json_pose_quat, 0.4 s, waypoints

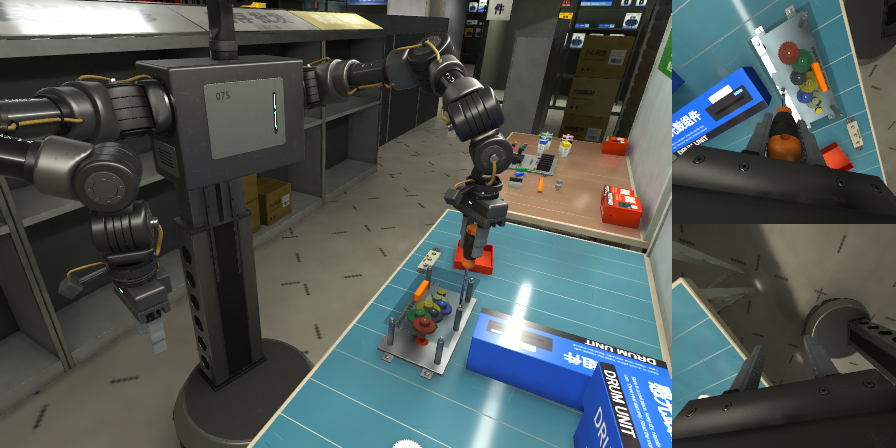R 391 -390 181, 0 0 -100, -100 0 0, 55. L 650 195 235, 0 -1 -100, -90 44 0, 33. Base. Camera 977 -538 661, -63 63 -45, 70 71 2
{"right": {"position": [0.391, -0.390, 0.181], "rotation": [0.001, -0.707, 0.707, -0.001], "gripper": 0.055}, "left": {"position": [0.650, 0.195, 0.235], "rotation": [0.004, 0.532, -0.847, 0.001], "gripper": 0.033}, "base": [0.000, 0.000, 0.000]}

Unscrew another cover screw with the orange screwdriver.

{"left": {"position": [0.650, 0.194, 0.235], "rotation": [0.004, 0.080, -0.997, -0.001], "gripper": 0.001}, "base": [0.000, 0.000, -0.001]}
